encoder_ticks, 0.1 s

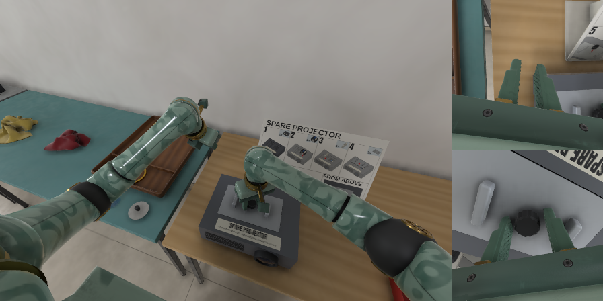R joints 62 -2 -79 68 89 -107 62, 449 54 115, 1 0 -100, -63 78 0, 42. L joints 38 32 -27 105 69 -109 -125, 555 239 234, 50 -10 -86, -21 -98 0, 19. Torso joints 390. Base. Camera 126 28 671, 67 24 -70, 34 -94 0
2758,2026,1148,2823,3065,836,2756,42,2484,2407,1741,3239,2838,812,625,19,390,0,0,2048

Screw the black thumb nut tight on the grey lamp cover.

2758,2028,1149,2826,3066,836,2450,42,2484,2407,1741,3239,2838,812,625,19,390,0,0,2048
